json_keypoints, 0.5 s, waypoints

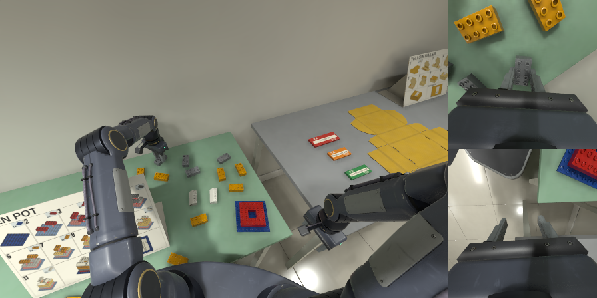R 290 -263 91, 0 0 -100, 86 50 0, 66. L 621 386 22, 0 0 -100, 40 92 0, 31. Base. Camera 52 9 759, 67 7 -74, 10 -99 0
{"right": {"points": [289.9, -262.9, 210.7, 252.7, -284.4, 90.6, 327.3, -240.9, 90.7]}, "left": {"points": [620.1, 386.5, 142.3, 630.7, 409.8, 22.3, 610.4, 363.2, 22.2]}, "base": [0.0, 0.0, 0.000]}

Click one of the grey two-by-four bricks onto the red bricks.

{"right": {"points": [290.1, -262.8, 210.7, 252.8, -284.3, 90.6, 327.5, -240.8, 90.8]}, "left": {"points": [607.8, 365.0, 175.4, 611.5, 374.5, 55.4, 603.7, 355.4, 55.4]}, "base": [0.2, 0.0, 0.000]}
